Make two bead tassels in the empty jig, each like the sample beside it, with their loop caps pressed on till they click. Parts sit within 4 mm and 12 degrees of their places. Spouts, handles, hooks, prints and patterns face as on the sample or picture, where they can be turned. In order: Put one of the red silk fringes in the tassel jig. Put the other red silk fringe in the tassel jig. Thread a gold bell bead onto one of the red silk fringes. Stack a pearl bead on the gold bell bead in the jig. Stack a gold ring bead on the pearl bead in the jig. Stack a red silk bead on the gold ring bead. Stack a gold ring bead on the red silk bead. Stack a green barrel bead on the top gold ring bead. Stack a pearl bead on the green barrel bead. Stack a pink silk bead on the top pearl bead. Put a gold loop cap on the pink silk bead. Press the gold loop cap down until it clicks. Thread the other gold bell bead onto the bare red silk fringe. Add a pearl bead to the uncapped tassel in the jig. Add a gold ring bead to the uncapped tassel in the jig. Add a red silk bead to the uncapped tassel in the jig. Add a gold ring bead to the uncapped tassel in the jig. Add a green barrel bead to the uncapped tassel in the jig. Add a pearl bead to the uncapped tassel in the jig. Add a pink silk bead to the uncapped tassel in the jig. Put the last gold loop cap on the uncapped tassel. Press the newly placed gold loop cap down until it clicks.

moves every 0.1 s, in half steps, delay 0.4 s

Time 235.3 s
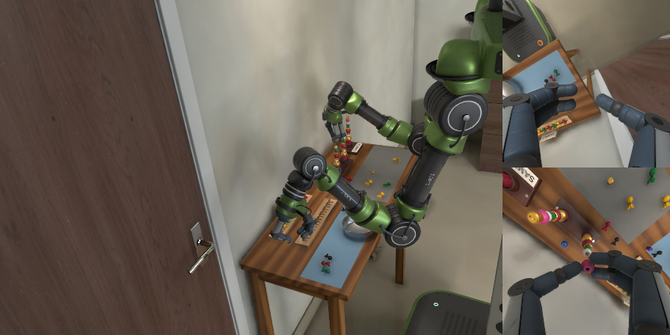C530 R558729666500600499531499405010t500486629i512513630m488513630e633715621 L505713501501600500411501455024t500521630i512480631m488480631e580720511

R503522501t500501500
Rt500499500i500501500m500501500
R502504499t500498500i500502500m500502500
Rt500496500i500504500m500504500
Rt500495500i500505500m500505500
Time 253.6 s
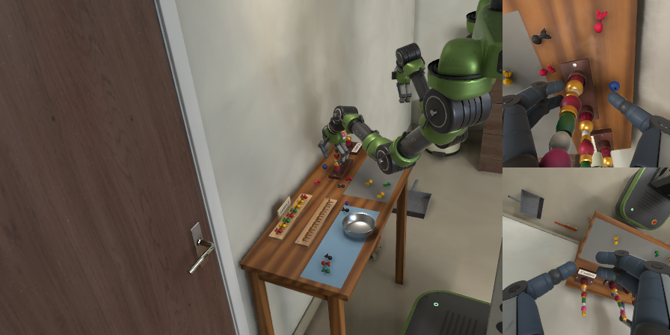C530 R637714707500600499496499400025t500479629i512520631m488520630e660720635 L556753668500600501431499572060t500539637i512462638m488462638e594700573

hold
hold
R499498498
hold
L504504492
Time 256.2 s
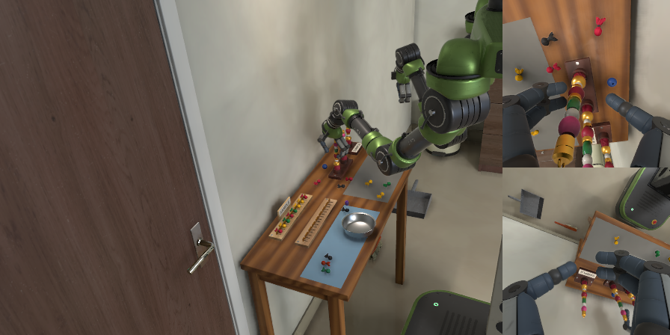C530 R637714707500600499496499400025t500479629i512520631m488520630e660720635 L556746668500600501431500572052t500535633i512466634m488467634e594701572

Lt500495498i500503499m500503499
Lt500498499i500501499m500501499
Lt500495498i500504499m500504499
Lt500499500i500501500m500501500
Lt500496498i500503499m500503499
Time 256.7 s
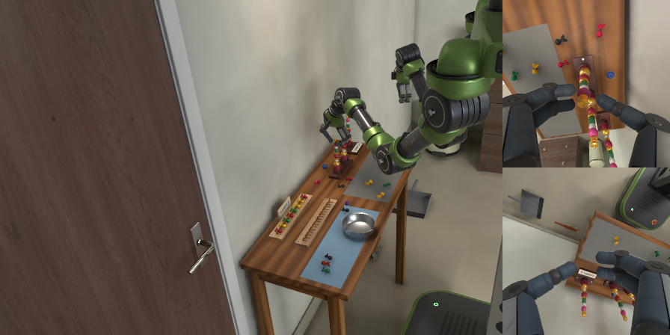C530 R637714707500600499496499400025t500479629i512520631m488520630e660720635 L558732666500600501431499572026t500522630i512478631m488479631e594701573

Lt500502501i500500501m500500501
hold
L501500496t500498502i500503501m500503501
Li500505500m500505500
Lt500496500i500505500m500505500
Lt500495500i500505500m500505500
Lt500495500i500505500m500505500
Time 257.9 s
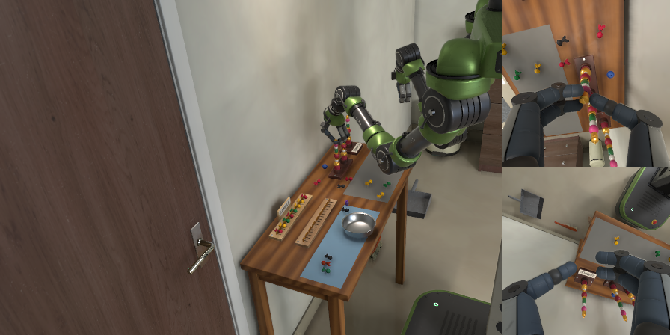C530 R637714707500600499496499400025t500479629i512520631m488520630e660720635 L558731666500600501431500572006t500512629i512489631m488489631e594700573

L501498497500502500500
L501496497500510500500i500502500
L501494497500518500500
L501492497500526500500
L501492497500528500500
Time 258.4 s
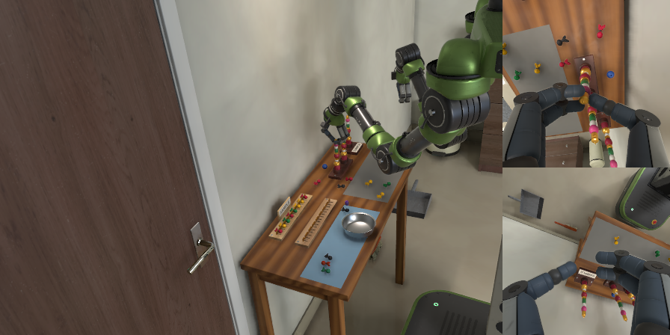C530 R637714707500600499496499400025t500479629i512520631m488520630e660720635 L558731666500600501431500572003t500511629i512490630m488491630e594700573

hold
L499496498502512499500
hold
hold
hold
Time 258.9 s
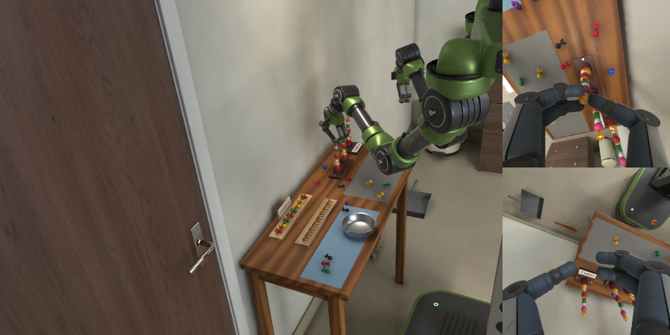C530 R637714707500600499496499400025t500479629i512520631m488520630e660720635 L558730666500600500441500581003t500510629i512490631m488491630e594701572

hold
L501500496
L501502496
L501504496
L501504497t500499500
Li500501500
Lt500501500i500499500m500499500
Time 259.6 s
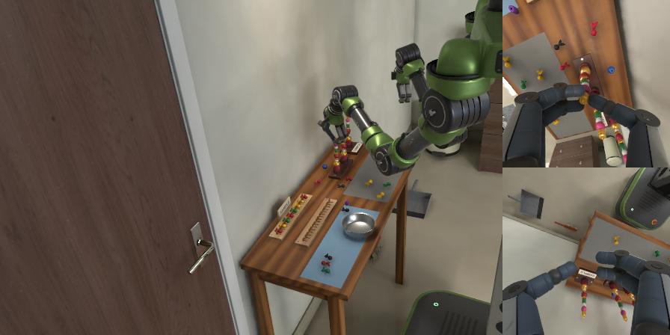C530 R637714707500600499496499400025t500479629i512520631m488520630e660720635 L558730666501600501444500583003t500510629i512490631m488491630e593701572

Lt500502500i500498500m500497500
Lt500504500i500496500m500496500
Lt500505500i500495500m500495500
Lt500512500i500488500m500488500
Lt500515500i500484499m500484500
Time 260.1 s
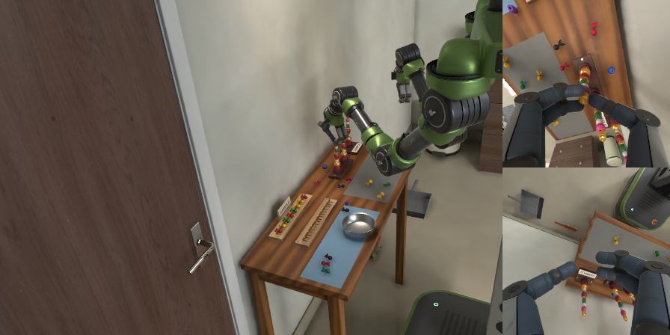C530 R637714707500600499496499400025t500479629i512520631m488520630e660720635 L558731666501600501444499583004t500511629i512489631m488490631e593701572

hold
Lt500507500
hold
Li500499500
hold
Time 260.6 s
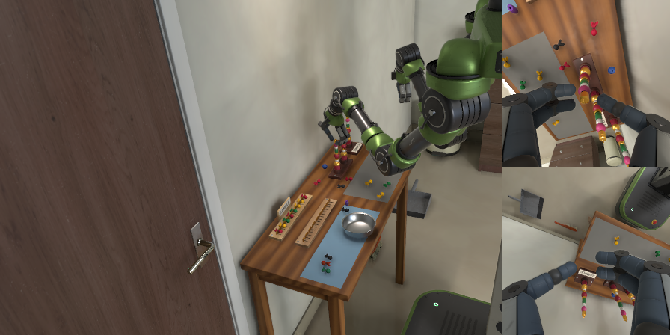C530 R637714707500600499496499400025t500479629i512520631m488520630e660720635 L558731666501600501444500583033t500526630i512475631m488476631e593701572

hold
L496516501t500508507i500492507m500491507
L494534506t500509508i500492508
L489556512i500493506m500493506
L489568512
L493572509
L497570503
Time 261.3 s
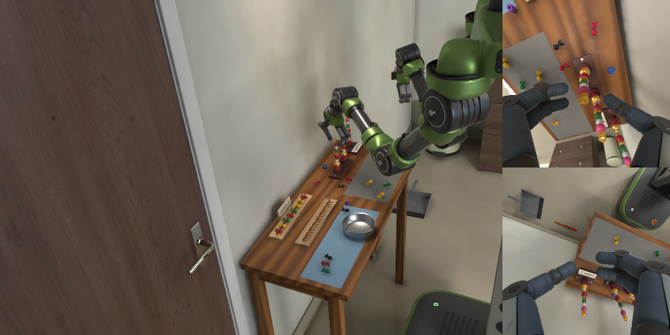C530 R637714707500600499496499400025t500479629i512520631m488520630e660720635 L558731666501600501444499583046t500532631i512469632m488469632e593701572

L500558500
L501544497
L501532497
L501526496
L501524496
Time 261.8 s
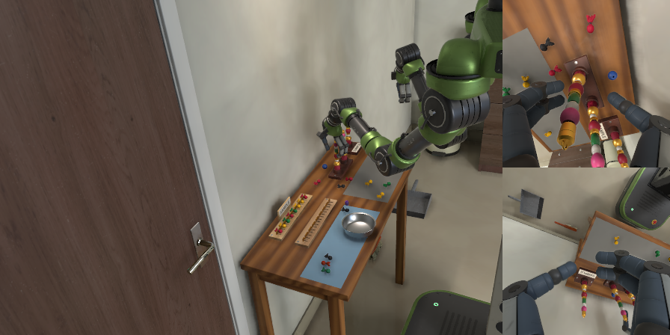C530 R637714707500600499496499400025t500479629i512520631m488520630e660720635 L556744668501600501444500583060t500539637i512462638m488462638e593701572

L501522496
L500522494
L502528493
L502534493
L503540490
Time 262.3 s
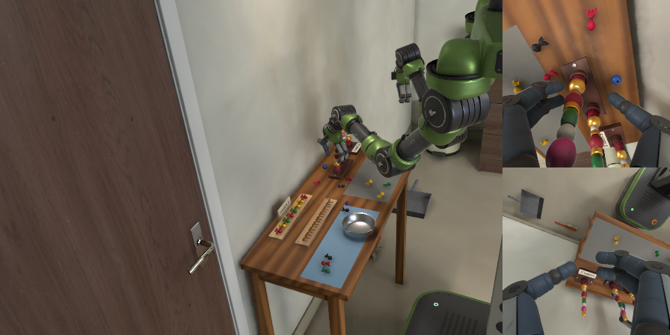C530 R637714707500600499496499400025t500479629i512520631m488520630e660720635 L556751668501600501444499583060t500539637i512462638m488462638e593702571

L502546489
L502546489498500501500
L504554486
L505560485
L505562483
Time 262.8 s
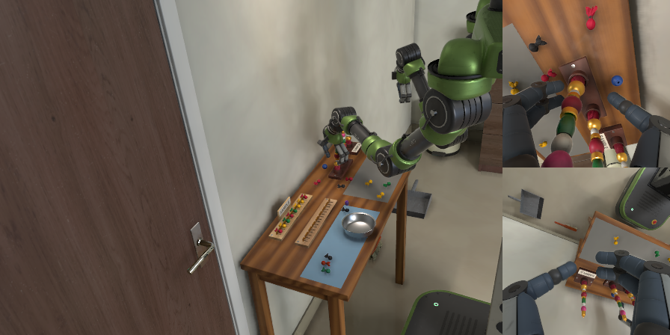C530 R637714707500600499496499400025t500479629i512520631m488520630e660720635 L556753668501600502444499583060t500539637i512462638m488462638e593702571

L505560483
L504548486
L504536486
L502522489
L503508490
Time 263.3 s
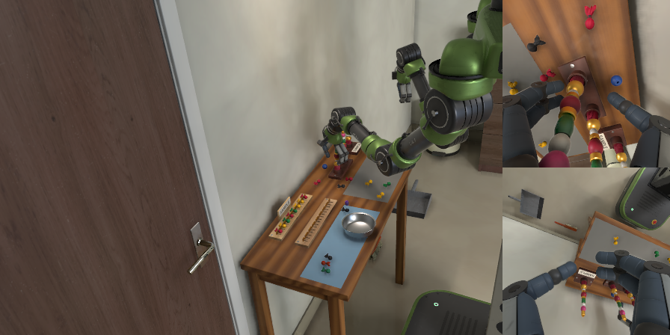C530 R637714707499600500496500400025t500479629i512520631m488520630e660720635 L556753669501600502444499583060t500539637i512462638m488462638e593701572

L502494493
L502480495
L501472497
L501466497
L503470497
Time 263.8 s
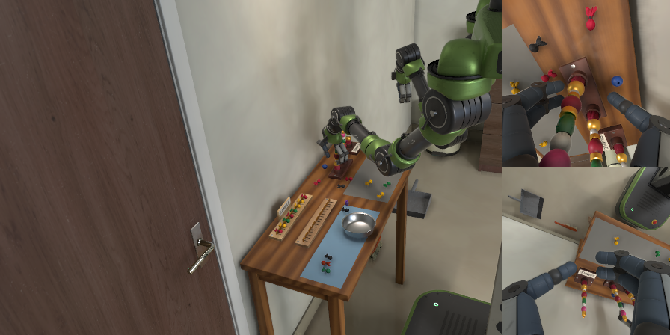C530 R637714707500600499496499400025t500479629i512520631m488520630e660720635 L556753668502600500444501583060t500539637i512462638m488462638e593701572

L501474497
L501484497
hold
hold
hold
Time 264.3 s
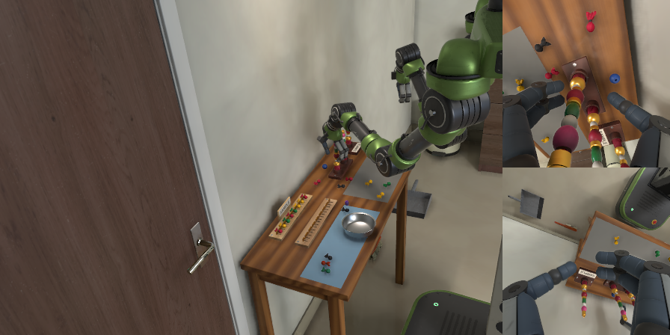C530 R637714707500600499496499400025t500479629i512520631m488520630e660720635 L556748668501600501444500583060t500539637i512462638m488462638e593702571

L502482495t500496494i500505494m500504494
L506464492t500488492i500512492m500512492
L508438487t500488494i500512494m500512494
L509422484t500490497i500510497m500510497
L509422484t500493499m500506499
L508432487t500494499i500505499m500506499
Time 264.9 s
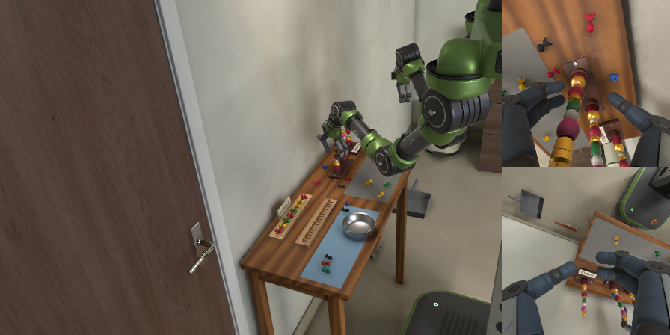C530 R637714707500600499496499400025t500479629i512520631m488520630e660720635 L556746668501600501444500583057t500538636i512463637m488464637e593701571

L507454489t500499499i500501500m500501500
Lt500496498i500503499m500503499
Lt500498500i500503500m500502500
Lt500497499i500502499m500502499
Lt500493497i500505498m500505498
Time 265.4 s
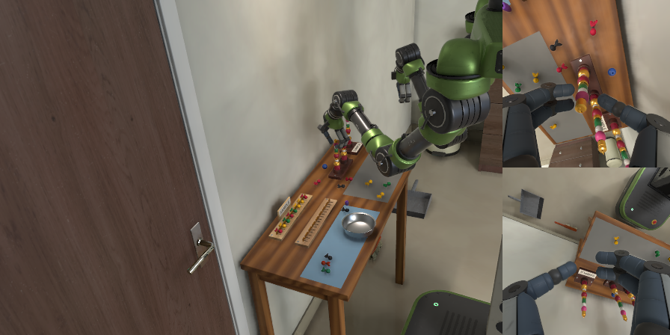C530 R637714707500600499496499400025t500479629i512520631m488520630e660720635 L558734666500600501444499583028t500523630i512477630m488478631e594701571

Lt500499500i500501500m500501500
Lt500502502i500500501m500500501
hold
L499500498t500497501i500503501m500503501
Lt500495500i500504500m500505500
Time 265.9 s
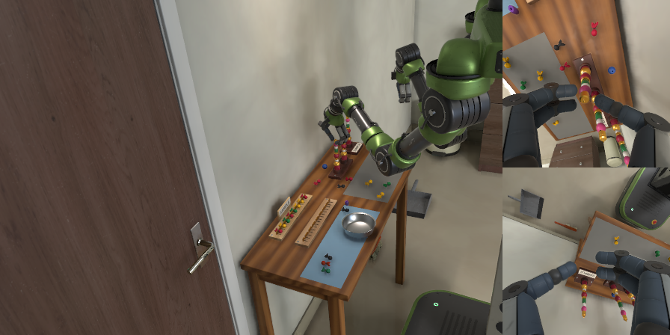C530 R637714707500600499496499400025t500479629i512520631m488520630e660720635 L558731666500600501444500583022t500519628i512480630m488480630e594701572

Lt500495500i500505500m500505500
Lt500495500i500505500m500505500
Lt500495500i500505500m500505500
Lt500495500i500505500m500505500
Lt500495500i500505500m500505500
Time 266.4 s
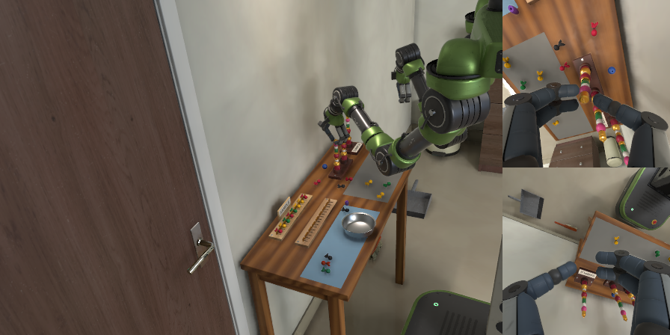C530 R637714707500600499496499400025t500479629i512520631m488520630e660720635 L558731666500600501444500583015t500516629i512484630m488484631e593701572

Lt500501500i500499500m500502500
Lt500498498i500501499m500501499
Lm500500499
Li500502499m500501499
L501496496
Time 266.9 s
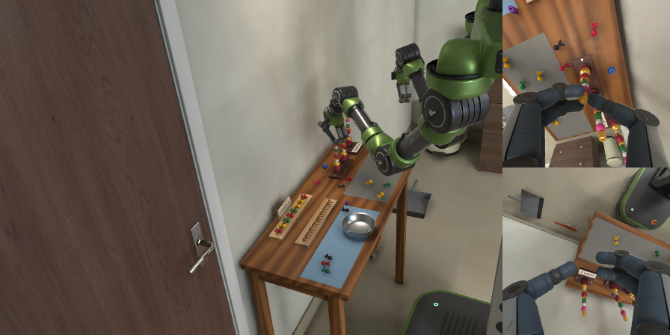C530 R637714707500600499496499400025t500479629i512520631m488520630e660720635 L558731666500600501444500583003t500510630i512490631m488490631e593701572

L501494496
L501492496
hold
L501494497
hold
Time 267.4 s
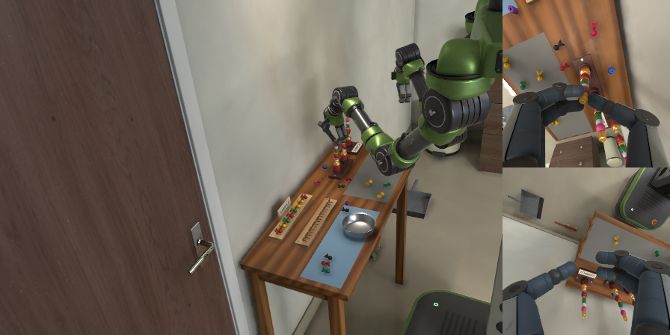C530 R637714707500600499496499400025t500479629i512520631m488520630e660720635 L558731666501600501444500583003t500510629i512489631m488491631e593701572

hold
hold
L499500498
L499502498
L499504498
L501504497t500499500
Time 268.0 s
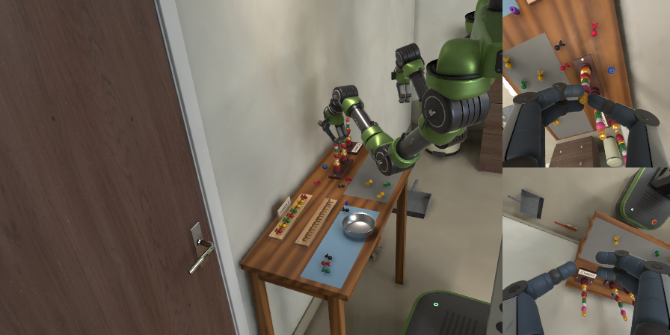C530 R637714707500600499496499400025t500479629i512520631m488520630e660720635 L558730666501600501444500583003t500510629i512489631m488491631e593701572

Li500501500m500501500
Lt500501500i500499500m500499500
Lt500502500i500498500m500497500
Lt500504500i500496500m500496500
Lt500505500i500495500m500495500
Lt500510500i500491500m500491500
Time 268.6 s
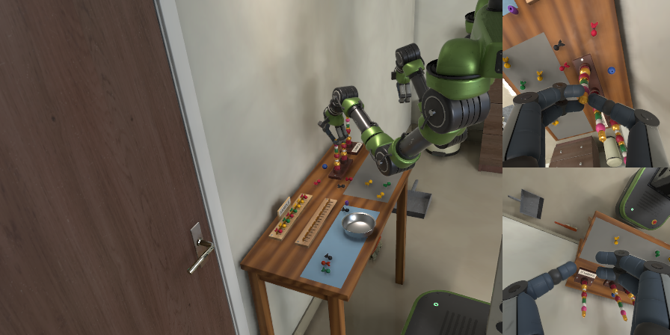C530 R637714707500600499496499400025t500479629i512520631m488520630e660720635 L558731666500600501444500583003t500510630i512489631m488491631e593701572

Lt500508500i500493500m500492500
hold
hold
hold
hold
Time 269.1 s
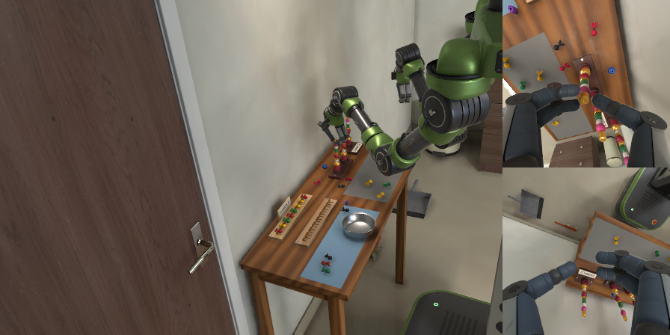C530 R637714707500600499496499400025t500479629i512520631m488520630e660720635 L558731666500600501444500583019t500519630i512482631m488483631e593701572

L501486496t500508500i500492500m500492500
L501474496t500517507i500484507m500484507
L501452497t500516508m500485508
L503438497t500510506i500490506m500490506
L517432488500498500500
L536436475498494501500
L558438459498492501500
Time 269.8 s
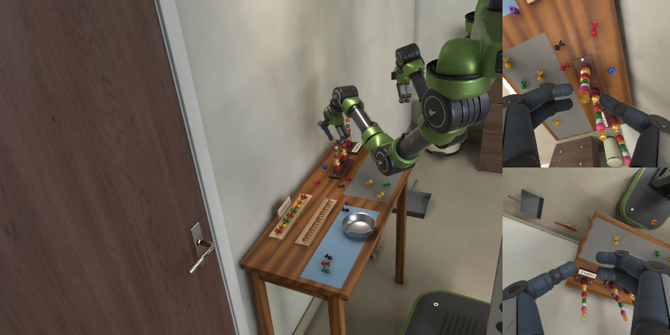C530 R637714707500600499496499400025t500479629i512520631m488520630e660720635 L558731665501600501444500583034t500526630i512475631m488475631e593701572

L571440450498488501500
L571448450500488500500
L559458458500490500500
L539474472
L520486485
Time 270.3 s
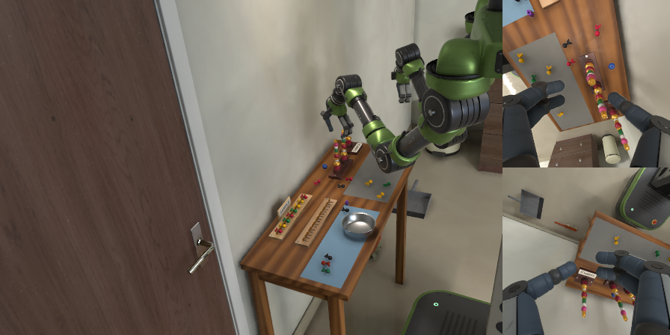C530 R637714707500600499496499400025t500479629i512520631m488520630e660720635 L562719663500600500442500582060t500539637i512462639m488462639e595700573

hold
hold
hold
hold
hold
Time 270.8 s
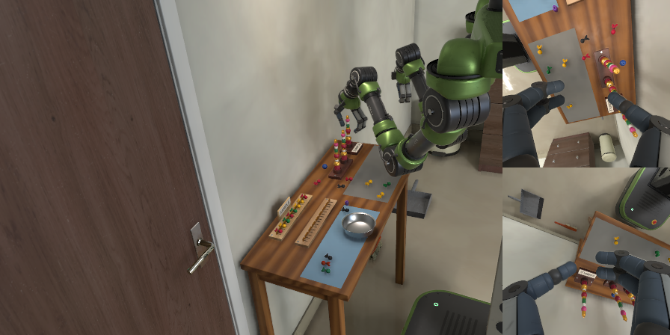C530 R637714707500600499496499400025t500479629i512520631m488520630e660720635 L572711656500600501438499578060t500539637i512462639m488462639e600703571

R485500488500498500500t500496500i500504500m500505500 L493498479500496500500t500496494i500504494m500504494
R465502478500496500500t500490500i500510500m500510500 L484498461500490500500t500488492i500512492m500512492
R434504462500492500500i500509500 L469500428500482500500t500488493i500512493m500511493
R408506448500490500500 L457500403500476500500t500489497i500510497m500510497
R386510436500488500500 L448500381500470500500i500506499m500506499
R374512430500486500500 L444502369500468500500t500495500i500505500m500505500
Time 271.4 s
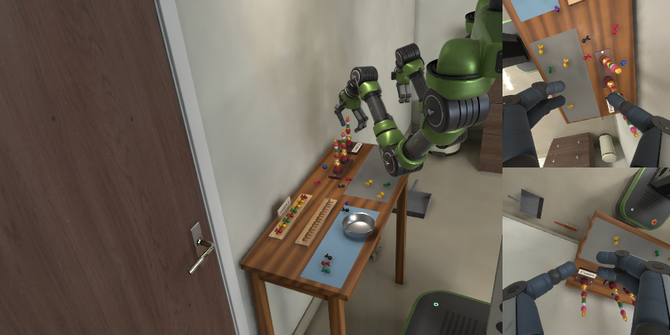C530 R636714707500600499496499400029t500476629i512522631m488522630e660720635 L572711655500600500437500578054t500537634i512465636m488465636e600703571

R369512427500486500500 L439502362498466501500t500498499i500502499m500501499
R367512428501486502500 L440502360498466501500t500498499i500502499m500502499
R367512428501486502500 L438502360498464501500i500501500m500501500
R366514426501484502500 L438502359498464501500t500498500i500501500
R366514426500484500500 L438502359498464501500m500501500
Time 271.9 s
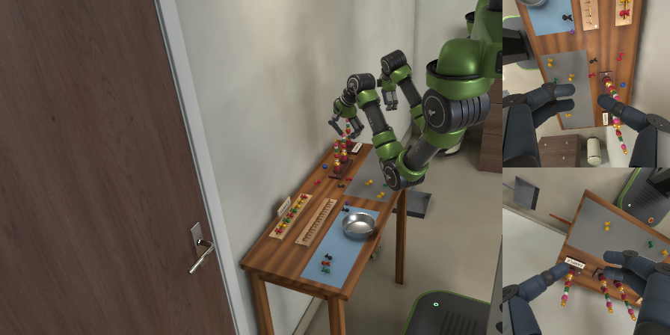C530 R617716697500600499503499400044t500469629i512530631m488530630e655720630 L564711636500600501425500566028t500523630i512478631m488478631e598710562

R365514424500484500500 L440500358497466499500t500501500m500500501
R364512427500484500500 L440500360499466498500t500500501m500501500
R366512426499486503500 L440500360500466500500
R371514429499486503500 L440502360498464501500
R379514432499486503500 L440502360498464501500
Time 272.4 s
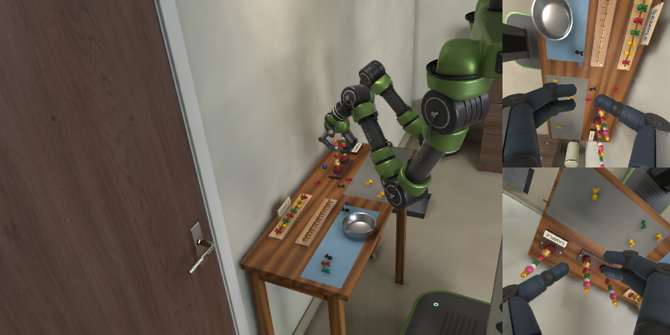C530 R592719683500600500513500401044t500469629i512530631m488530630e647719626 L552712610500600501411500546024t500521629i512479630m488479630e596717548

R399516442501488502500 L440502360498464501500
R423516457 L438500360498464501500
R455512473501494502500 L438502360498464501500
R478506486 L441500362498466501500
L441500362498466501500
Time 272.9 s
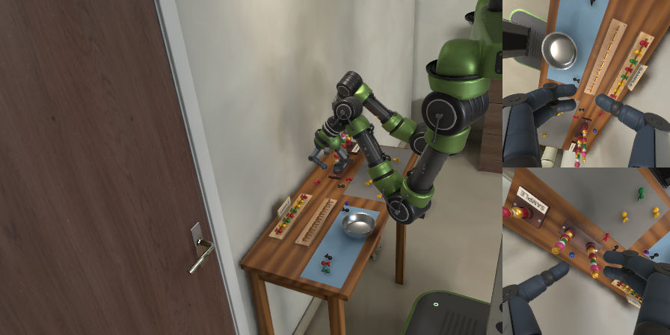C530 R567722669500600499523499403044t500469629i512530631m488530630e635716623 L541712583500600501403500525024t500521630i512479630m488480631e594721535

L441500362498466501500
L441502362498464501500
L440502360498464501500
L440502360498464501500
L439500362499464503500
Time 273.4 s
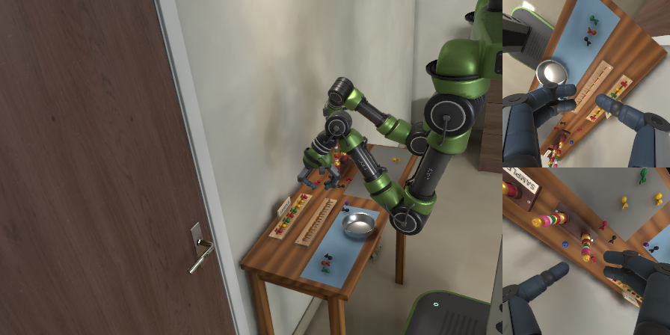C530 R559724665500600500526500403044t500469629i512530631m488530630e631714621 L529713556501600501400501502024t500521630i512479630m488480631e593722526

R502498499 L441500362499464503500
L441500362498466501500
L442500365498466501500
L446500375498468501500
L455500395498472501500
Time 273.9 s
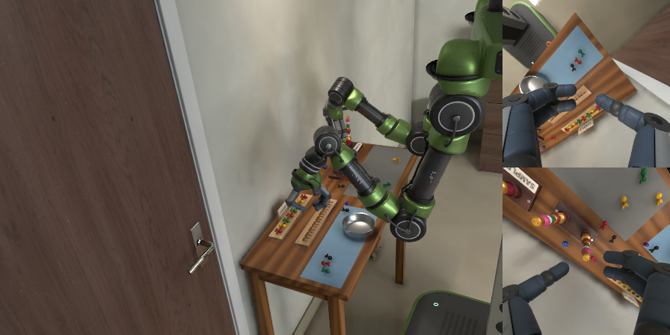C530 R559724665500600499526500403044t500469629i512530631m488530630e631714621 L517713530501600501402501478024t500521630i512479630m488480631e589722519

L465500419499480503500
L480498448499488503500
hold
hold
L501498497500498500500
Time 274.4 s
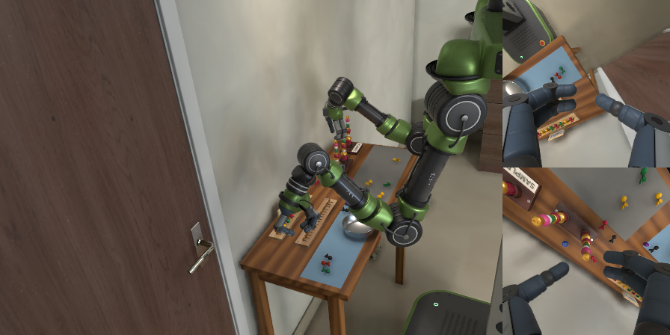C530 R559724665500600499526500403044t500469629i512530631m488530630e631714621 L507714506501600500409501458024t500521630i512479630m488480631e582720512

hold
hold
hold
hold
L505498502
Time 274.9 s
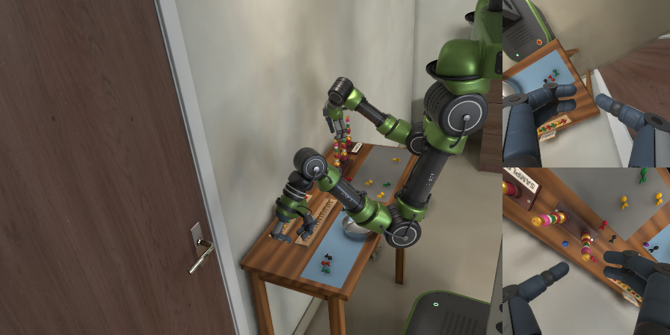C530 R559724665500600500526500403044t500469629i512530631m488530630e631714621 L505714501500600500411500455024t500521630i512479630m488480631e580720510

R505500502 L506498504
hold
hold
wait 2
R499516504t500496503i500504503m500505503
R498536507t500492508i500507508m500507508
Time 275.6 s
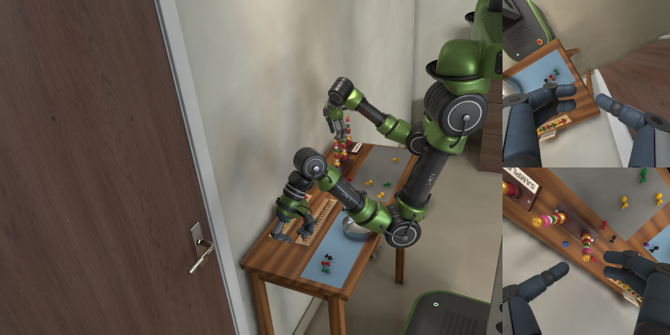C530 R559724665500600500526500403044t500469629i512530631m488530630e631714621 L505714501500600500411500454024t500521630i512479630m488480631e580720511

R496560512i500507507m500507507
R495574517m500504505
R495582517
R496584514
R499582509
R502576506
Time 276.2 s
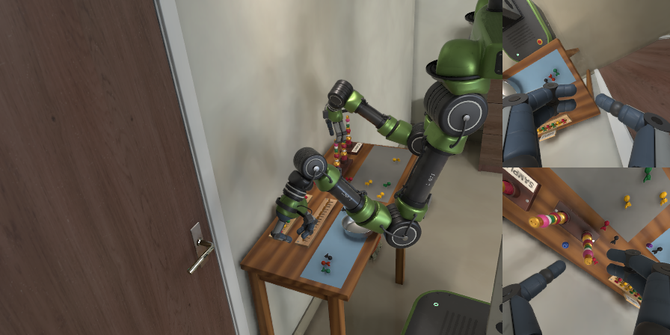C530 R558728666500600500526500403058t500462636i512537637m488537637e632715621 L505714501500600500411500454024t500521630i512479630m488480631e580720511

R503562501
R503546501
R502534499
R504528499
R504524499
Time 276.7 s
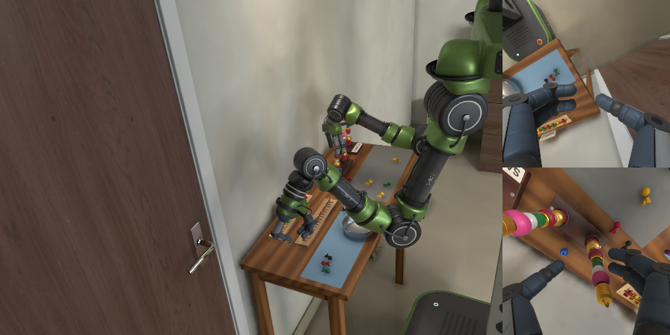C530 R557742668500600499526499403061t500461637i512538638m488538639e637717620 L505714501500600500411500454024t500521630i512479630m488480631e580720511

R504524499
R504524499
R506528500
R506534500
R508540499
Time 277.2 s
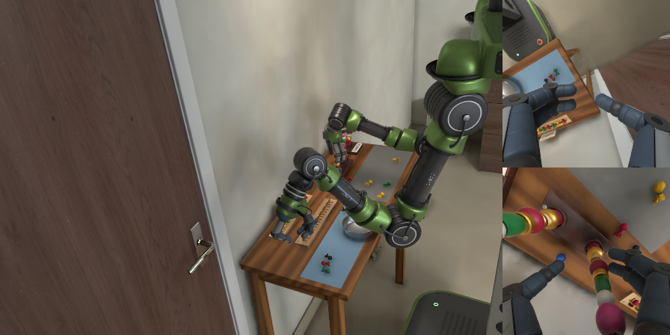C530 R557751668500600499526500403061t500461637i512538638m488538639e639718619 L505714501500600500411500454024t500521630i512479630m488480631e580720511

R508546497
R509548497
R509550497
R511548496
R509538497
